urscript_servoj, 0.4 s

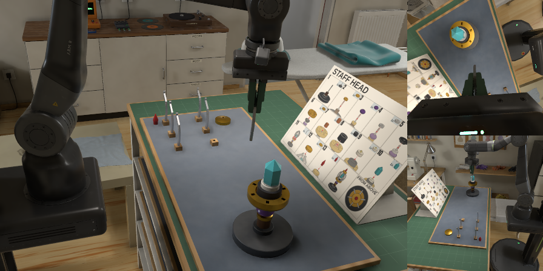R joints 16 24 73 0 83 94, 508 -194 1163, 0 1 -100, -94 34 0, 5. Torso joints 490. Base. Camera 146 -908 1539, 28 82 -50, 95 -30 4
servoj([0.2771, 0.4249, 1.2714, 0.0053, 1.4443, 1.6391])
rq_move(243)
set_torso([0.490])
set_base([0.000, 0.000, 0.0000])

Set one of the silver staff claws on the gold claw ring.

servoj([0.4500, 0.4919, 1.0721, -0.0049, 1.5764, 1.5659])
rq_move(255)
set_base([0.000, 0.000, -0.0002])
